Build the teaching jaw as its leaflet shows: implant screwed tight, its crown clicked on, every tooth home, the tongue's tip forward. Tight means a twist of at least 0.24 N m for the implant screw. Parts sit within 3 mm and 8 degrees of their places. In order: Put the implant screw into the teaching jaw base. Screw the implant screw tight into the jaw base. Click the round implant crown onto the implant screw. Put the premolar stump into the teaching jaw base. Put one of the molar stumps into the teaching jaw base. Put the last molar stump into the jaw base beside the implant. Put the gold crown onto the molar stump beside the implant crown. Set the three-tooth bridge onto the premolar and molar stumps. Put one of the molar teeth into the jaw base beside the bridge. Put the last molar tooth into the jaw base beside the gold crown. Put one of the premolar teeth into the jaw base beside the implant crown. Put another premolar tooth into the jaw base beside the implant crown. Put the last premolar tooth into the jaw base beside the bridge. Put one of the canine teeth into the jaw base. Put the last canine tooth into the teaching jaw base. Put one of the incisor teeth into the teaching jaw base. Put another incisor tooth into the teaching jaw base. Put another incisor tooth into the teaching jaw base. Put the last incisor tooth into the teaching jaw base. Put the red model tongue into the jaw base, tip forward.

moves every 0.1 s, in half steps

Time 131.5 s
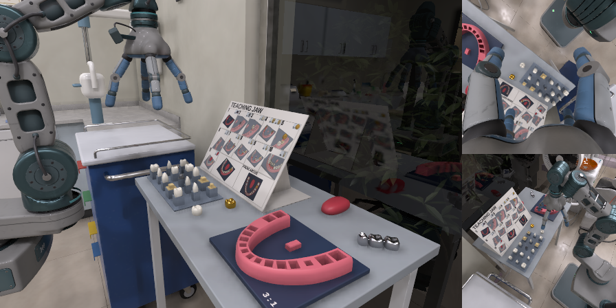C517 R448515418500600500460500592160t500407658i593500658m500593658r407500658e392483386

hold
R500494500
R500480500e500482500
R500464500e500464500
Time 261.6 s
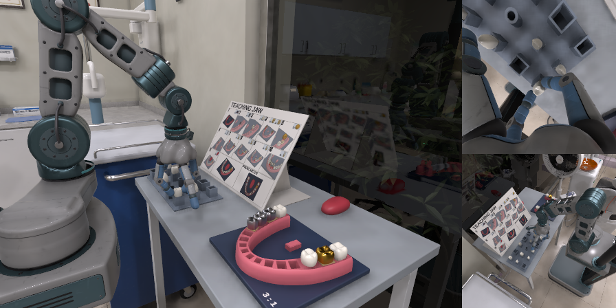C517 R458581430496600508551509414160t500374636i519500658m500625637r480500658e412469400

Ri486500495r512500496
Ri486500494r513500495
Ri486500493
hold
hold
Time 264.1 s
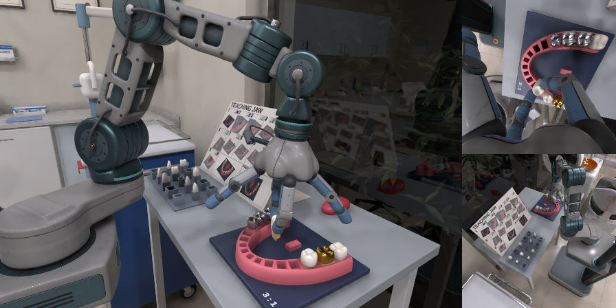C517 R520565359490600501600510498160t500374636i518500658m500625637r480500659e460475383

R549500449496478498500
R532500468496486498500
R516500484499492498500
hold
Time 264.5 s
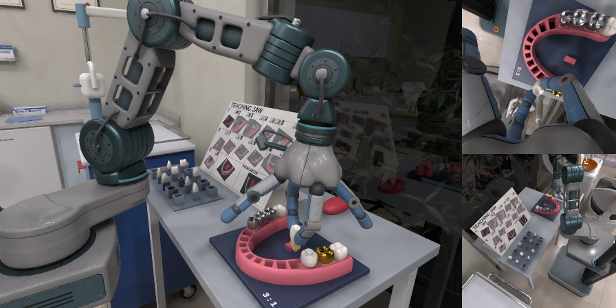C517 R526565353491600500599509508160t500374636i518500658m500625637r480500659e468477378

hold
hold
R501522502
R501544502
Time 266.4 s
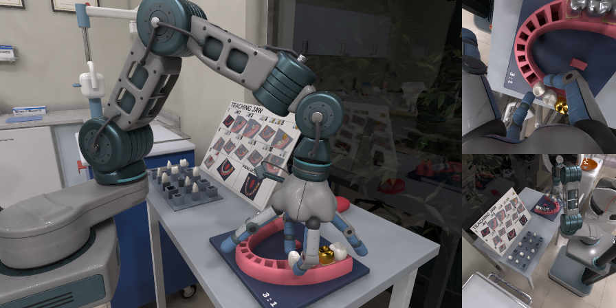C517 R526580353491600500599509508160t500374636i525500658m500625637r475500658e472481377

hold
R500476500
R499454503
R492448514500504500500
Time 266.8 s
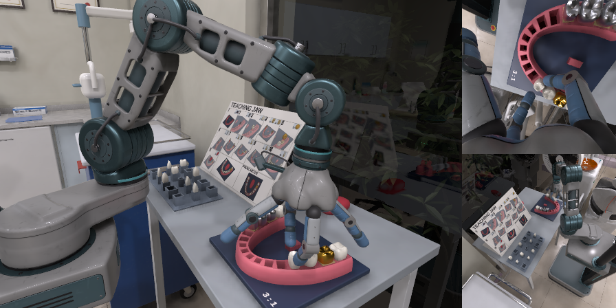C517 R525573354492600500599508507160t500374636i524500657m500625637r476500658e470479377

R480460530500508500500
R467476551499512498500
R456488567501518497500
R449496580501522497500
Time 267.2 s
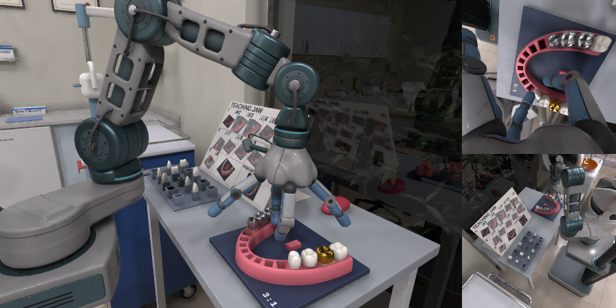C517 R518569365493600500600507497160t500374636i524500657m500625637r476500658e461475383

R445500585501522497500
R442502587499522498500
R443502589501522497500
R444502588501522497500
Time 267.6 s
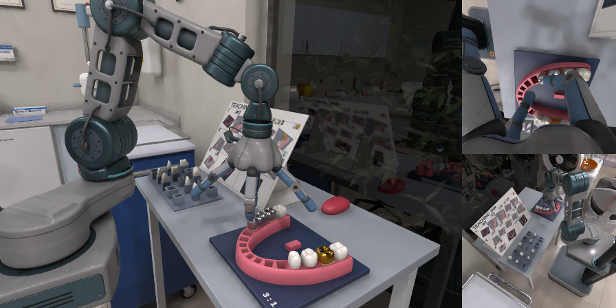C517 R506569384496600501598504480160t500374636i524500657m500625637r476500658e447472392

R443502589502522499500
R443502589500522500500
R443502589499522498500
R444502588501522497500
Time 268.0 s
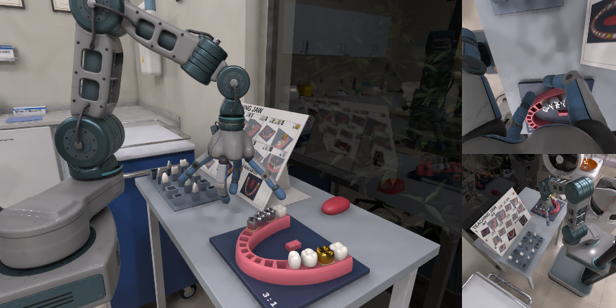C517 R494570403498600500593502464160t500374636i524500657m500625637r476500658e434470397

R444502588501522497500
R443502586499522498500
R443502589499522498500
R443502589501522497500
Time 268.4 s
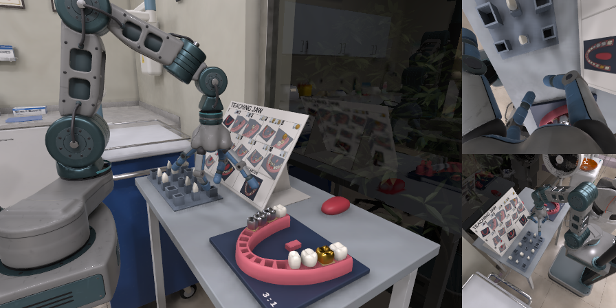C517 R484570419499600500587500451160t500374636i524500657m500625637r476500658e424470401

R443502589501522497500
R444502588499524498500e468508521
R444502588499524498500
R442504587499522498500
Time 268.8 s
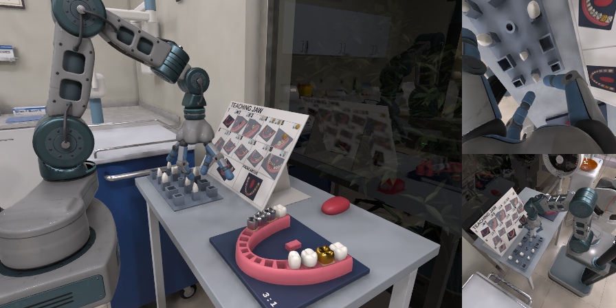C517 R470571440501600498576498435160t500374636i524500657m500625637r476500658e418471405

R444502588499522498500
R444502588499522498500
R443502589499522498500
R442504587499522498500
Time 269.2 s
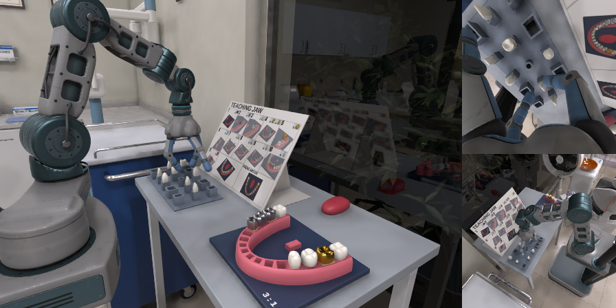C517 R458571458502600496564496423160t500374636i524500657m500625637r476500658e415473412

R443504586499522498500
R450504577501520497500
R459506565501516497500
R471516547500512500500
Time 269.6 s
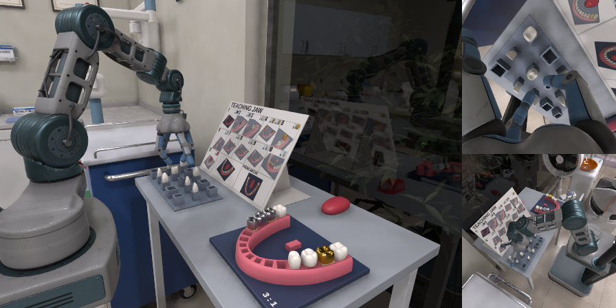C517 R449573474504600495553494415160t500374636i524500657m500625637r476500658e413476420

R480526530500506500500
R492532514
R498532504
R500528500
